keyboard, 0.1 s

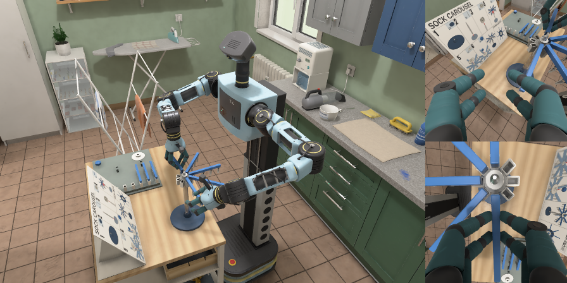R -162 869 1072, 6 99 -11, -88 0 -47, 5, tips 19 -11 130, 19 11 130, -19 11 130, -19 -11 130. L -70 825 799, -64 64 41, 54 0 84, 34, tips 18 25 131, 19 -25 131, -19 -25 131, -19 25 131. Base. Camera 1155, 0 57 82, 100 1 0

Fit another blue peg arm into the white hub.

R> f3 x5
